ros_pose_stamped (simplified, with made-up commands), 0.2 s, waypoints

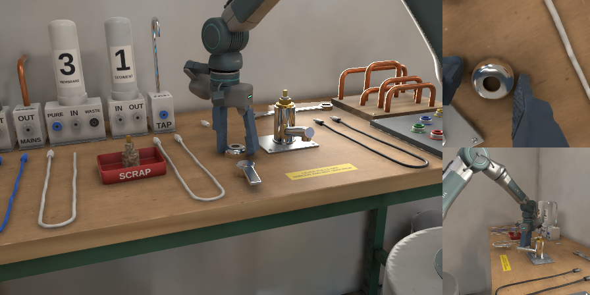R 509 310 17, 2 3 -100, 62 78 4, 62. Camera -399 479 360, 92 -16 -35, -19 -98 -3
pose: {position: {x: 0.5094, y: 0.3102, z: 0.0168}, orientation: {x: 0.331, y: 0.943, z: 0.018, w: 0.005}}
gripper: {position: 0.0623}

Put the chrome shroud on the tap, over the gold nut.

pose: {position: {x: 0.5079, y: 0.3091, z: 0.0134}, orientation: {x: 0.331, y: 0.943, z: 0.018, w: 0.005}}
